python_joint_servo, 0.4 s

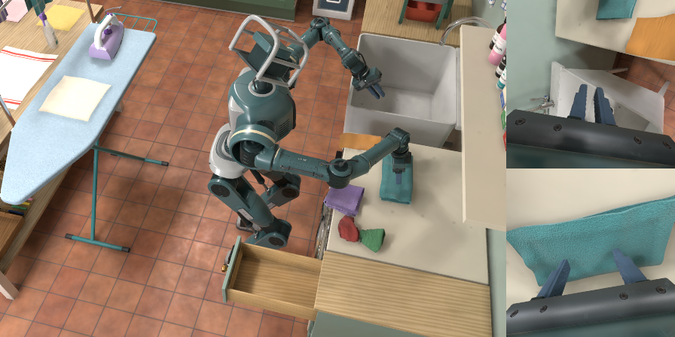R joints 89 8 -91 61 -101 81 -129, 601 -25 884, 21 -1 -98, -4 100 -2, 72. L joints 94 69 -78 131 64 -78 -29, 475 251 1030, 70 -3 -72, -72 2 -70, 14. Torso joints 329. Base. Camera 304 -1331 2458, -14 60 -79, 97 23 0
right.servo_j([1.551, 0.138, -1.595, 1.065, -1.754, 1.415, -2.243])
right.gripper.move(0.072)
left.servo_j([1.644, 1.201, -1.361, 2.279, 1.109, -1.368, -0.503])
left.gripper.move(0.014)
torso.move(0.329)
base.move(0.000, 0.000, 0.000)

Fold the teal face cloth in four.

right.servo_j([1.543, 0.134, -1.598, 1.059, -1.759, 1.406, -2.240])
left.servo_j([1.643, 1.205, -1.361, 2.279, 1.109, -1.366, -0.506])
